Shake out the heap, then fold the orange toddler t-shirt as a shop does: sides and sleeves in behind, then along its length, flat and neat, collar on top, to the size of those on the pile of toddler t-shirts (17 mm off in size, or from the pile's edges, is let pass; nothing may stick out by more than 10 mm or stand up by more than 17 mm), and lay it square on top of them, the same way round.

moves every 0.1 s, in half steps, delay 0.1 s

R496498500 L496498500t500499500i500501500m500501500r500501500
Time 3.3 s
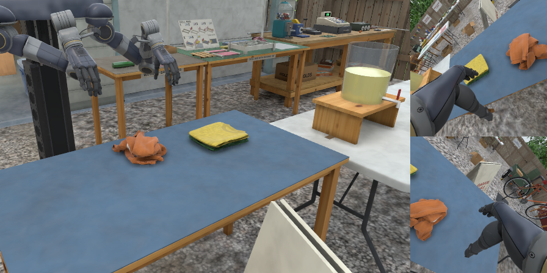C523 R406582545500600500569500428096t515488623i521606624m504606625r487607622l472604602e373581617 L458598636500600500431500573096t515512623i521394624m504394625r487393622l472396602e429597713

L496504492500502500500t500497501i500502501l500501500
L497512480500506500500t500491502i500505501m500503500r500504500l500503502
R498500500 L495522464500512500500t500498501i500502501m500504500
L493530450500516498500t500499500i500502500m500501500r500501500l500499500
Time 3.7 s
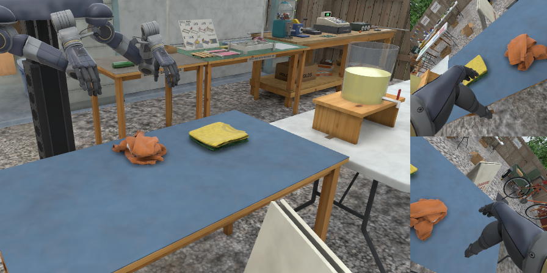C523 R406582545500600500569500427096t515488623i521606624m504606625r487607622l472604602e373581617 L458600631500600500435500576094t515506625i521398625m504397625r488397622l472398603e429598711

L493536442500518498500t500499500i500501500r500504500l500503502
L494538438500520500500t500490502i500506501m500502500r500506500l500505502
L494540438500520500500t500496500i500504500m500504500r500504500l500503502
L494540438498520500500t500497500i500504500m500506500r500504500l500501501
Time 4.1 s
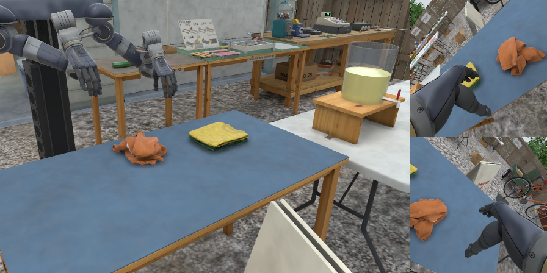C523 R406582545500600500569500428096t515488623i521606624m504606625r487607622l472604602e373581617 L457611616500600501449499586085t515501625i521403626m504400625r488402622l472402605e431601704

L494538438498520498500t500500499i500503499m500505500r500505500l500503502e511504470
L494538438500520498500t500498499i500504500m500505500l501502501e515500470
L494538440500518500500t500497500i500505500m500505500r500505500l501504502
L493536444498518500500t500496500i500504500m500505500r500504500l500503501
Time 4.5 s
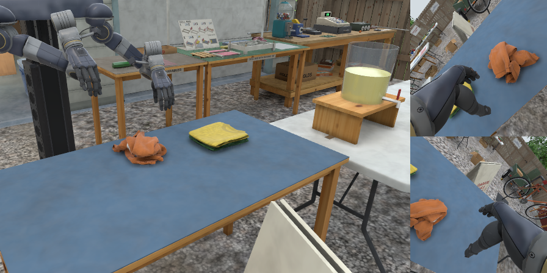C523 R406582545500600500569500428096t515488623i521606624m504606625r487607622l472604602e373581617 L456618604500600501460499592078t515500624i521408625m504405625r488407622l472404607e434601696

L493528456498514500500t500496500i500503500m500505500l500504501
L495518470498510498500t500493500i500503500m500502500l500503501
L496508484t500481499i500510500m500505500
L496502494500502500500t500495500i500504500m500502500
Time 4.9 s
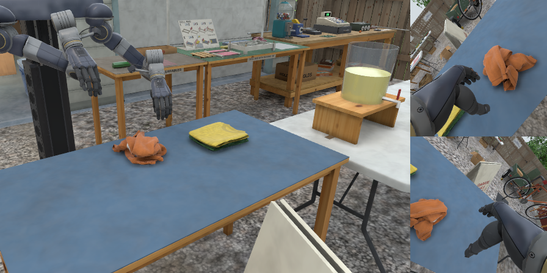C523 R406582545500600500569500427096t515488623i521606624m504606625r487607622l472604602e373581617 L456623596500600500468500595058t515486624i521416625m504411625r488410622l472409608e435602692

Lt500505500i500498500m500501500
Li500494500
hold
hold
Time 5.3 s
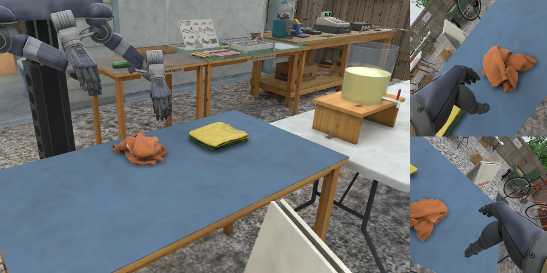C523 R406582545500600500569500428096t515488623i521606624m504606625r487607622l472604602e373581617 L456623596500600500468500595069t515495625i521411625m504411625r488410622l473409608e435602692

hold
L496496500
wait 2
Lr500501500
L498498502494502498500i500501500l500501500
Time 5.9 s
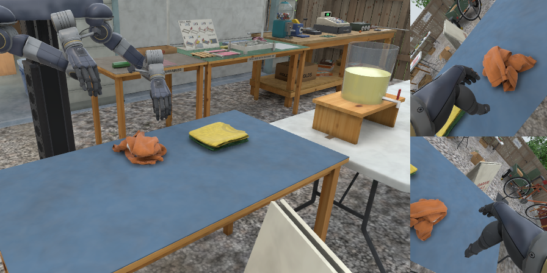C523 R406582545500600500569500428096t515488623i521606624m504606625r487607622l472604602e373581617 L456623596500600500468500595069t515495625i521411625m504411625r488410622l473409608e435602692

L498500502488504498500i501500500r500502500l500501501
L496502502484508498500t500494500i500503500m500502500
L494506502478510497500t500497500m500503500r500503500l500502501
L494508500474510495500t500493500i500504500
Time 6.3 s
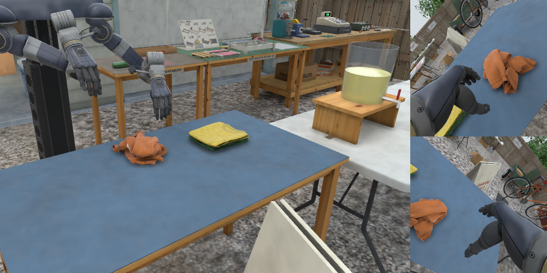C523 R406582545500600500569500428096t515488623i521606624m504606625r487607622l472604602e373581617 L455624596502599485474515596064t515492625i521413625m504413625r488413622l472410609e429607696

L494512498474512495500t500484499i500509500m500506500r500503500l500503500
L496514498474512495500t500497500i500502500m500501500e454526519
L496518496474510495500t500491499i500506500m500505500r500502500l500502500
L494520496474510495500t500507500i500498500m500501500
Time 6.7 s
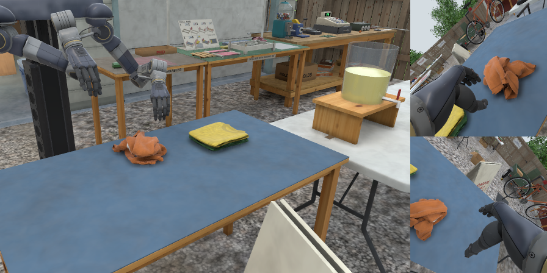C523 R406582545500600500569500428096t515488623i521606624m504606625r487607622l472604602e373581617 L455627595503594465483535592049t515482624i521420626m504417625r488415622l472413609e417613700

L494522494476512495500t500505500i500499500m500502500r500503500l500502500
L494524492476512495500i500498500
L496526492474512495500t500501500i500501500m500502500r500503500l500502500
L494526490474512495500
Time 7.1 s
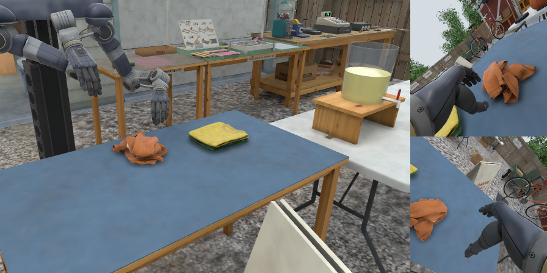C523 R406582545500600500569500428096t515488623i521606624m504606625r487607622l472604602e373581617 L454632592503586450492550586055t515488624i521418626m504418625r488418622l473416609e407619700

L494526488476510495500i500501500m499500500l500502500
L496528486482506496500t500495500i500502500m500501500l500501500
L496530482490504498500t500499500i500501500
L499532476
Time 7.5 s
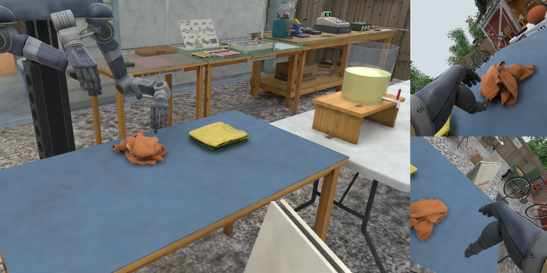C523 R406582545500600500569500428096t515488623i521606624m504606625r487607622l472604602e373581617 L454638589502579438497562579050t515485624i521420626m504420625r488419622l473417609e402622695

L499534472
L499526478
L496516486
L498508494
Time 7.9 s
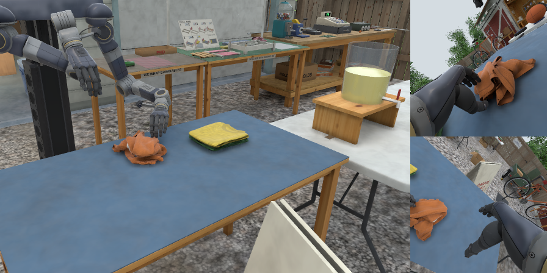C523 R406582545500600500569500428096t515488623i521606624m504606625r487607622l472604602e373581617 L454644584501579438498562579051t515486624i521420626m504420625r488419622l472417609e404622692

Le508496502
L498498500
hold
L496498500
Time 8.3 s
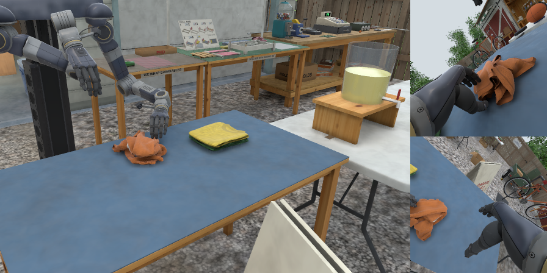C523 R406582545500600500569500428096t515488623i521606624m504606625r487607622l472604602e373581617 L454645583501579438498562579051t515486624i521420626m504420625r488419622l472417609e405621693

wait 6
Lt500495500i500505500m500505500r500505500l500504500
hold
Li500505500m500505500r500505500l500504500
Lt500496500i500506500m500505500r500505500l500504500
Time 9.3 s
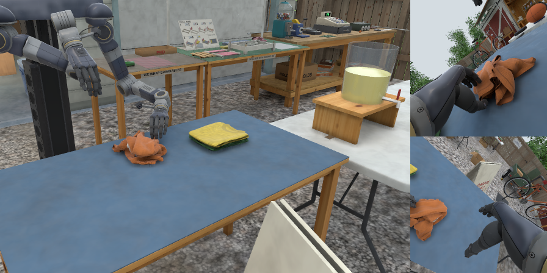C523 R406582545500600500569500428096t515488623i521606624m504606625r487607622l472604602e373581617 L454645583501579438498562579042t515482624i521425626m504425625r488423622l472421609e404622693

Lt500496500i500506500m500505500r500505500l500504500
Li500506500m500505500r500505500l500504500
Lt500496500i500506500m500505500r500505500l500504500
Lt500496500i500506500m500505500r500505500l500505500
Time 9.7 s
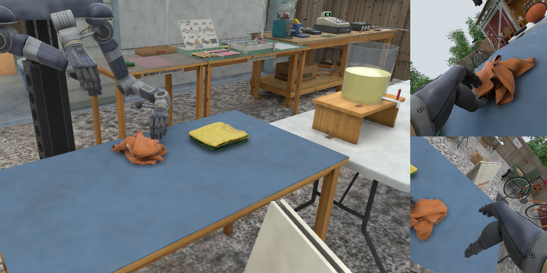C523 R406582545500600500569500428096t515488623i521606624m504606625r487607622l472604602e373581617 L454645583501579438498562579032t515478624i521432626m504431625r488430622l472426609e404622693

Lt500496500i500506500m500505500r500505500l500505500
Lt500496500i500506500m500505500r500505500l500505500
Lt499495500i500506500m500505500r500505500l500505500
Li500506500m500505500r500505500l500505500
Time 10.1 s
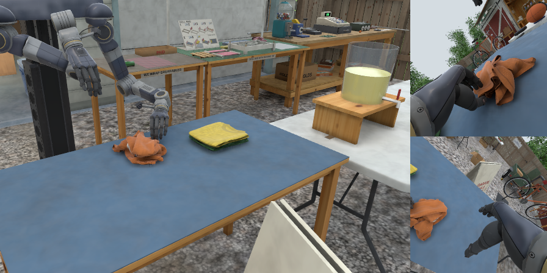C523 R406582545500600500569500428096t515488623i521606624m504606625r487607622l472604602e373581617 L454645583501579438498562579020t515473624i521439626m504437625r488436622l472432609e404622693

Lt500495500i500507500m500505500r500505500l500505500
Lt500495500i500507500m500505500r500505500l500506500
Lt500495500i500507499m500505500r500505500l500506500
Lt500495500i500507499m500505500r500505500l500506500
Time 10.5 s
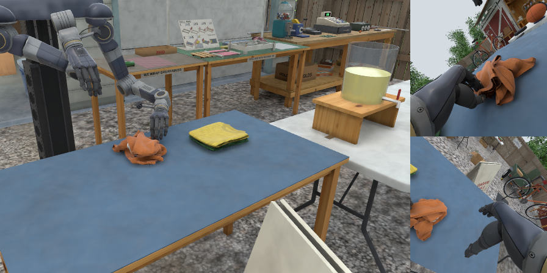C523 R406582545500600500569500428096t515488623i521606624m504606625r487607622l472604602e373581617 L454645583501579438498562579008t515468625i521447626m504443626r488442622l472439609e404622693

Lt500495500i500507499m500505500r500505500l500506500
Lt500494500m500505500r500505500l501506500
Lt500493500m500506500r500505500l501506500
Lt500492499m500506499r500505500l500506500
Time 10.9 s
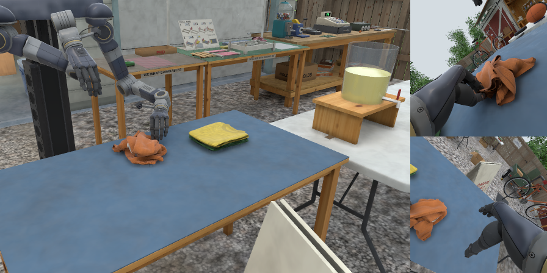C523 R406582545500600500569500428096t515488623i521606624m504606625r487607622l472604602e373581617 L454645583501579438498562579000t515465626i522449626m504449626r488449622l473447610e404622693

Lt501490497i499504499m500503498r500505500
Lt503473490i498514495m500507496
Lt505460479i497522489m501511493
Lt506455474i496526487m501513493
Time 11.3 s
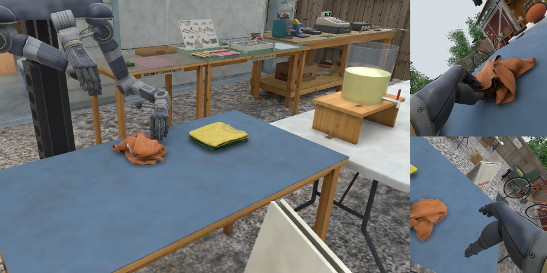C523 R406582545500600500569500428096t515488623i521606624m504606625r487607622l472604602e373581617 L454645583501579438498562579000t515462625i523449626m504450626r488453622l472451610e404622693

hold
hold
Lm500514493
hold
Lt507456474i496526486
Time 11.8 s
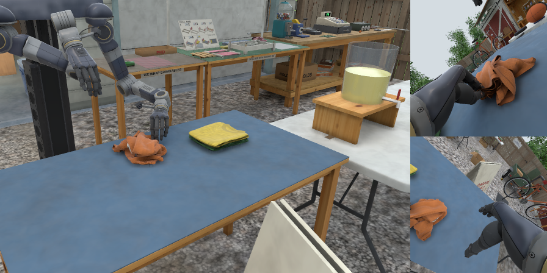C523 R406582545500600500569500428096t515488623i521606624m504606625r487607622l472604602e373581617 L454645583501579438498562579000t515461625i522449626m504451626r488453622l472451610e404622693

Li496527486
L498494500t507456474
L498484498
L498472498
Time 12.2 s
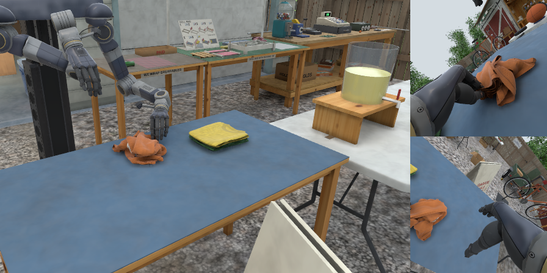C523 R406582545500600500569500428096t515488623i521606624m504606625r487607622l472604602e373581617 L454643583502579438498562579000t515461625i522449626m504451626r488453622l472451610e405621693

L498460496
L500450496
L500446494
L500446494e532484511
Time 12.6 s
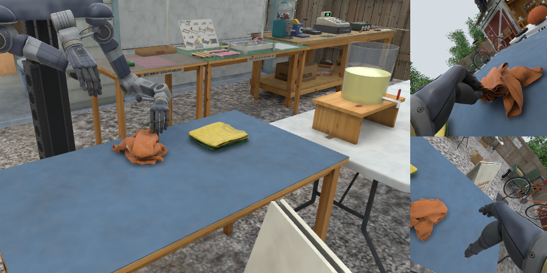C523 R406582545500600500569500428096t515488623i521606624m504606625r487607622l472604602e373581617 L455634582501579439498561579000t515461625i522449626m504451626r488453622l472451610e409619694

L500446494e534482511
L500448494e532484507
L500448494498500500500e528484503
L500446494496500500500e528484501
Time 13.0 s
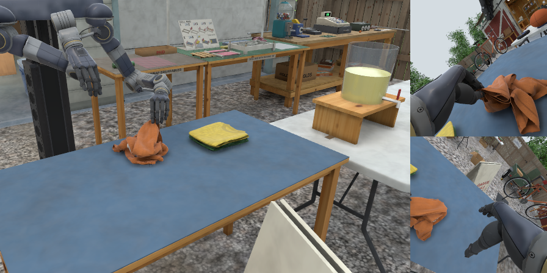C523 R406582545500600500569500428096t515488623i521606624m504606625r487607622l472604602e373581617 L455622581501579438498562579000t515461625i522449626m504451626r488453622l472451610e416616696

L500446494
L500448494496500498500
L502448494
L502448492496500500500
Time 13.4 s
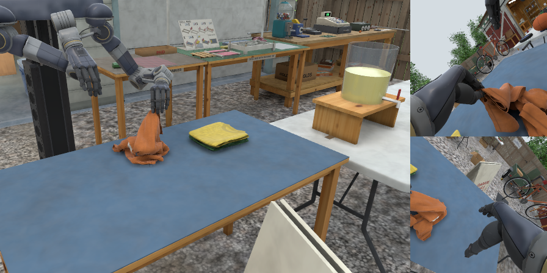C523 R406582545500600500569500427096t515488623i521606624m504606625r487607622l472604602e373581617 L456611579502577436498564577000t515461625i522449626m504451626r488453622l472451610e422612696

L502448492496500500500
L502448492496500500500e530478497
L502448494496500500500e530476499
L502448494494500500500e528476495
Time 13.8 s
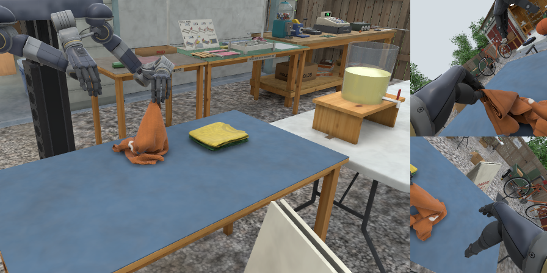C523 R406582545500600500569500428096t515488623i521606624m504606625r487607622l472604602e373581617 L457598577502575434498566575000t515461625i522449626m504451626r488453622l472451610e428608696

L504448492e528478493
L504448492496500500500e528476491
L502448490496500500500
L504446492496498500500
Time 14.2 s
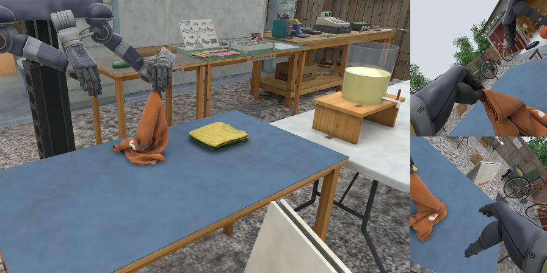C523 R406582545500600500569500428096t515488623i521606624m504606625r487607622l472604602e373581617 L459588576502573432498568573000t515461625i522449626m504451626r488453622l472451610e434602694

L504448492496500500500
L504450492496500500500
L504454492496500500500
L504460492
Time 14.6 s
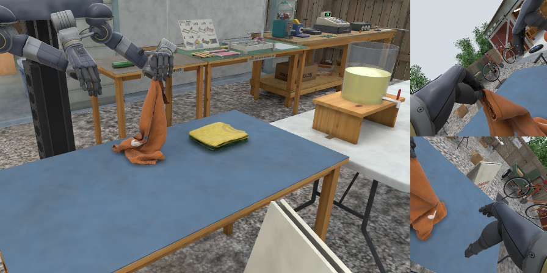C523 R406582545500600500569500428096t515488623i521606624m504606625r487607622l472604602e373581617 L460577574502571430498570571000t515461625i522448626m504451626r488453622l472451610e439597692

L500470494498500498500
L498482498
L498492500498500500500
hold
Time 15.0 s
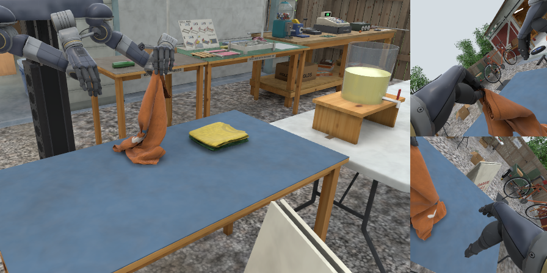C523 R406582545500600500569500428096t515488623i521606624m504606625r487607622l472604602e373581617 L461573573502571429498571570000t515461625i522448626m504451626r488453622l472451610e441595691

hold
hold
hold
hold
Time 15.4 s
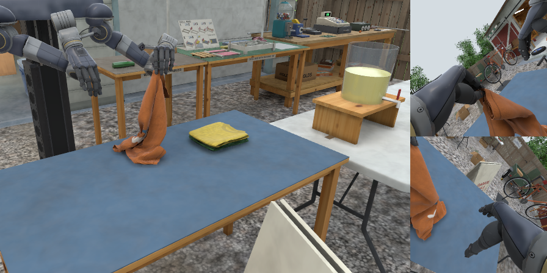C523 R406582545500600500569500428096t515488623i521606624m504606625r487607622l472604602e373581617 L461573573502570429498571570000t515461625i522448626m504451626r488453622l472451610e441595691

hold
hold
hold
hold
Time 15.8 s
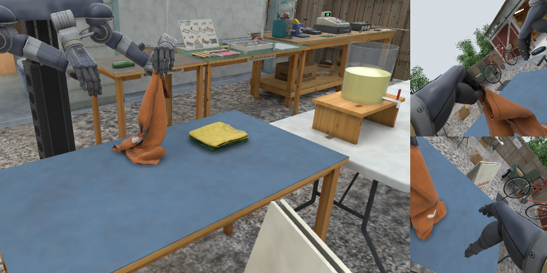C523 R406582545500600500569500428096t515488623i521606624m504606625r487607622l472604602e373581617 L461573573502570429498571570000t515461625i522448626m504451626r488453622l472451610e441595691

hold
hold
hold
hold
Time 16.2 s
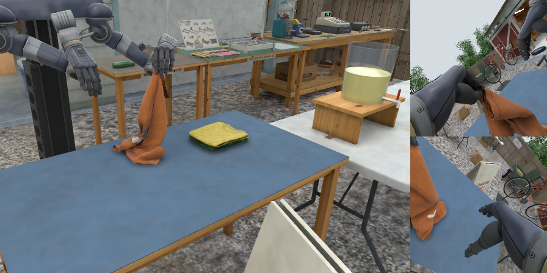C523 R406582545500600500569500428096t515488623i521606624m504606625r487607622l472604602e373581617 L461573573502570429498571570000t515461625i522448626m504451626r488453622l472451610e441595691

hold
L506504494500496500500e504494500
L516512488500494500500
L530522481500490500500
L539532475500486500500
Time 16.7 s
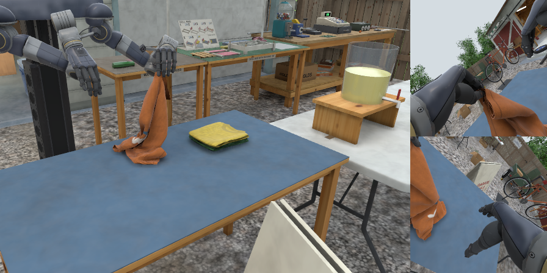C523 R406582545500600500569500428096t515488623i521606624m504606625r487607622l472604602e373581617 L465576570505570429495571570000t515461625i522448626m504451626r488453622l472451610e441595689

L541536471500484500500
L541536473500484498500
L541538473500484498500
L539540473500484500500e501504478
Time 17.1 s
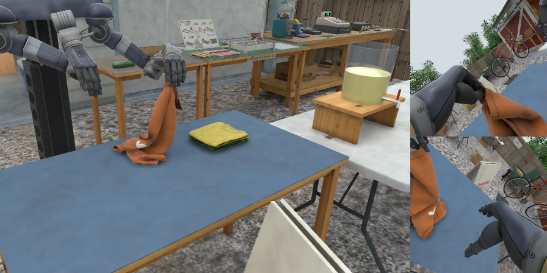C523 R406582545500600500569500427096t515488623i521606624m504606625r487607622l472604602e373581617 L477586563514571431486571569000t515461625i522448626m504451626r488453622l472451610e441597684

L537542475500484500500e501502480
L535542475500484498500
L533542475500484500500
L531544475502484500500
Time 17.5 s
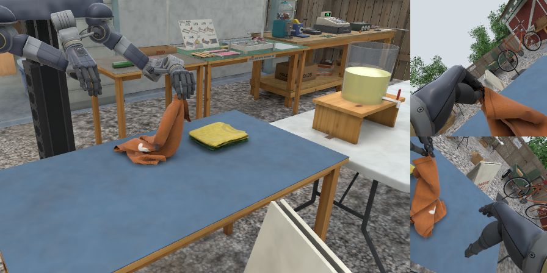C523 R406582545500600500569500428096t515488623i521606624m504606625r487607622l472604602e373581617 L486596558522571433477571567000t515461625i522448626m504451626r488453622l472451610e440598680

L529546475502486500500
L529546475502488500500
L529548477504488502500
L527550477504488502500
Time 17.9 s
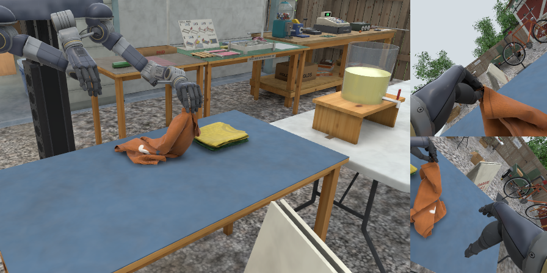C523 R406582545500600500569500427096t515488623i521606624m504606625r487607622l472604602e373581617 L492606553527573437471569567000t515461625i522448626m504451626r488453622l472451610e439600673

L525552477504488500500
L525552479504486500500
L525554479504486502500
L523556479504488502500
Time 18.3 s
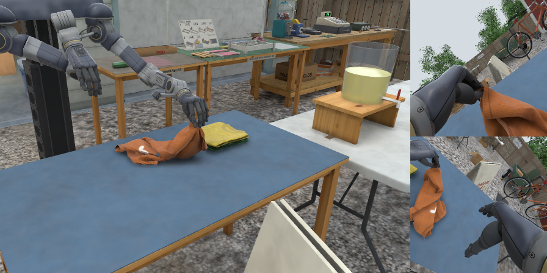C523 R406582545500600500569500427096t515488623i521606624m504606625r487607622l472604602e373581617 L498618548531575442464566566000t515461625i522448626m504451626r488453622l472451610e437601664

L521552481502488500500
L516548484502490500500
L510536488502492500500
L506520494502494500500
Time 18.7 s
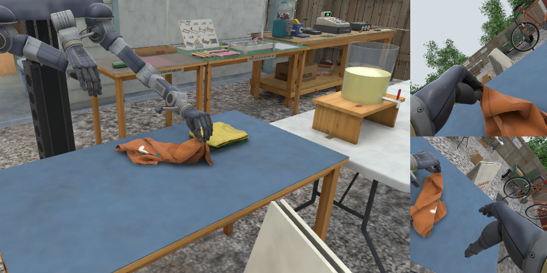C523 R406582545500600500569500427096t515488623i521606624m504606625r487607622l472604602e373581617 L503630544535576446458565564000t515460625i522448626m504451626r488453622l472451610e437599657

L498510496
hold
hold
L496496502
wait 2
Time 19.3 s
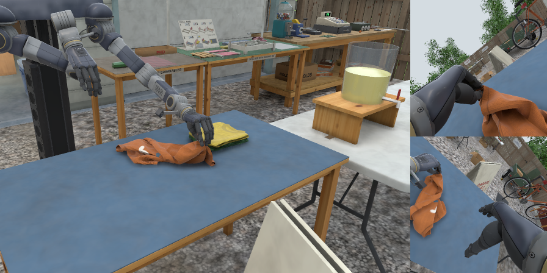C523 R406582545500600500569500428096t515488623i521606624m504606625r487607622l472604602e373581617 L503631544535576446458564564000t515460625i522448626m504451626r488453622l472451610e437599656

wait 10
L496500500504500502500t506457475i496527486
L496506500506500504500t504467484i497520491m501509495r500498500l500498500
L496510498510500506500t502490495i499503497m501497498r500492500l500493500
L498508498514500508500t500498499i499499499m501496499r500493500l501495500
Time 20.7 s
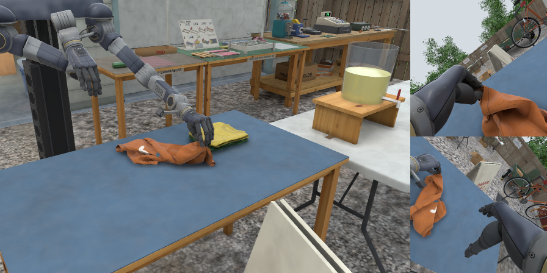C523 R406582545500600500569500428096t515488623i521606624m504606625r487607622l472604602e373581617 L503632544534579449456561566000t515461625i522448626m503451626r488452622l472450609e436599654

L496506498516500508500t500509500i499490499m501486500r500491499l500490500
L496504500516498510500t500506501i499495499m501493500r500495500l500495500
L496498500516498510500t500513500i499487498m500487499r500489500l500493500
L496494502516500508500t500504500i500496500m500497500r500495500l500495500
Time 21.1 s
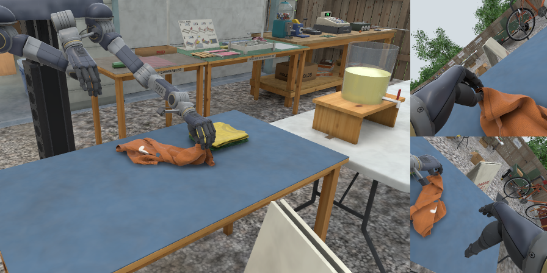C523 R406582545500600500569500427096t515488623i521606624m504606625r487607622l472604602e373581617 L503634544527588460451548573013t515467625i521439625m504439625r488441621l472440609e436597650

L492492504516500508500t500510500i500490501m500491500r500490500l500489500
L490490508516500510500t500504500i500497501m500497500r500494500l500492500
L488488510514502508500t500511500i500490500m500490500r500489500l500489500
L488486512512504506500t500503500i500498500m500498500r500496500l500496500
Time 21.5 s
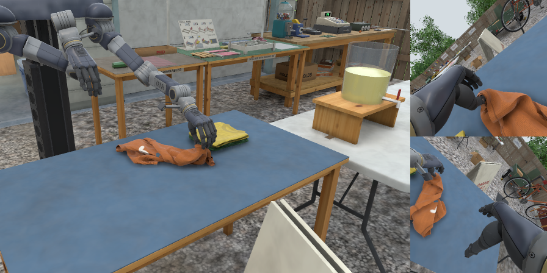C523 R406582545500600500569500428096t515488623i521606624m504606625r487607622l472604602e373581617 L502633545521593469449537577028t515474624i521432625m504432625r488432621l472430610e438593649

L486478518510506506500t500509500i500492500m500492500r500491500l500491500
L481470522508506506500t500503500i500498500m500498500r500497500l500496500
L479464525506506504500t500507500i500493500m500493500r500493500l500493500
L477464527506506502500t501502500i500498500m500497500r500498500l500498499
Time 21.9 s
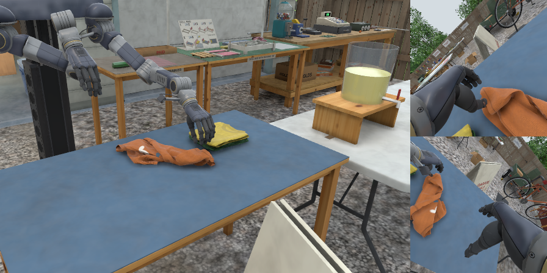C523 R406582545500600500569500428096t515488623i521606624m504606625r487607622l472604602e373581617 L499628550515596475450529582042t514482624i521425625m504425625r488424621l472422610e440593652

L481470522506504502500t501504500i500495500m500495500r500495500l500496499
L486480514504502502500r500497500
L492488506i500498500
L496496504
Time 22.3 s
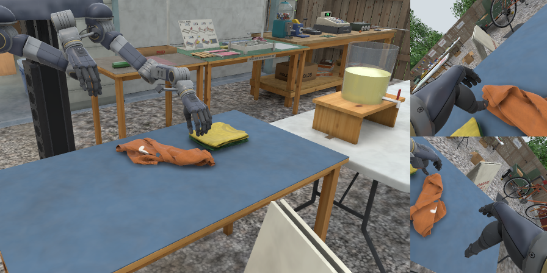C523 R406582545500600500569500428096t515488623i521606624m504606625r487607622l472604602e373581617 L496623554513597478452526584051t515486624i521420625m504420625r488419621l472418609e441593655

hold
hold
R498502498500494500500t500501500r500499500 L492494506500502500500
R500506496500488500500r500498500l500499501 L486490512498506500500
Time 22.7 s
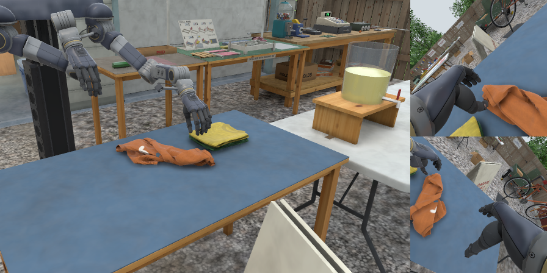C523 R406582544500600500570500429096t515488623i521606624m504606625r487606622l472604602e373581617 L495623554513597477453526584051t515486624i521420625m504420625r488419621l472418609e441594656

R504514492500482500500t500507502i500497501m500498500 L480486517498508500500
R506518490500476498500t500502501m500496500r500497500l500498501 L473482523498508498500
R508520490500472498500i500497501r500498500 L469482527498510498500
R508520490500472500500t500501500i500497500m500496500r500497500 L467484527496510500500
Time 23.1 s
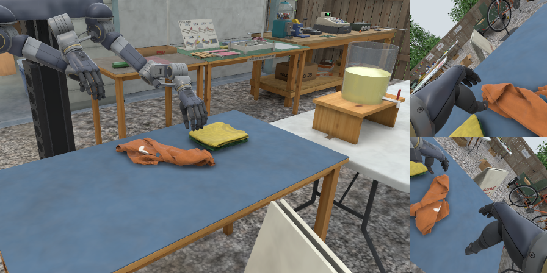C523 R408586542500600500583500444096t515491624i521603625m504603625r488603622l472602603e373582613 L490619560512596474459529587051t515486624i521420625m504420625r488419621l472418609e440597662

R508520492500472500500t500504501i500498501m500500501l500498501 L467486525496510500500
R506522492500472500500t500512502i500495501m500498500r500497500l500497502 L467488525498510500500
R506524492500472498500t500503501i500498501 L465490525498510500500
R508524492500472498500t500511502i500493501m500495500r500497500l500497501 L463490525498510498500
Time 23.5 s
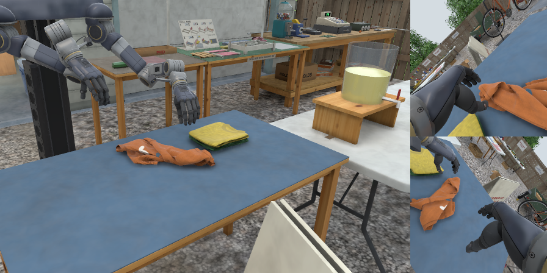C523 R410591541500600500592500461085t515499626i521598626m504601625r488600622l472600605e373583609 L483617565511595471465531589051t515486624i521420625m504420625r488419621l472418609e437602668

R508522492500472500500t500497499i500499499m500501500e503498480 L463492525498510498500
R506522492500472500500t500509501i500496501m500497500r500497500l500498501e503496480 L463494525498512500500
R508522494500472498500t500493498i500503499m500497500 L463494527498512500500
R506526494500472498500t500499500i500499500m500499500r500497500l500498501 L461496527496510500500
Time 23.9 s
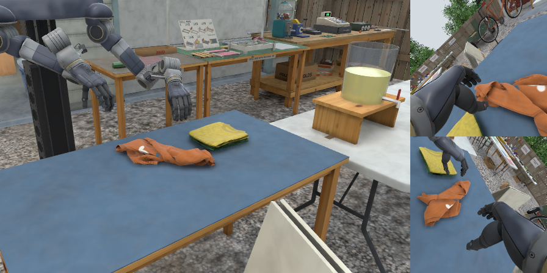C523 R413597539500600500599500485080t515501626i521596627m504597626r488597622l472597606e373583604 L475615571509594468474533591051t515486624i521420625m504420625r488419621l472418609e433606674

R506526496500472500500t500513500i500492500m500496500 L461498525496510500500
R506526496500474500500t500500499i500499499m500496500r500497500l500498501 L461498525498510500500
R506526496500474500500i500500499 L461500525498510498500e483516524
R506526496500472500500t500493498i500501499m500496500r500497500l501497501 L457502525496510500500
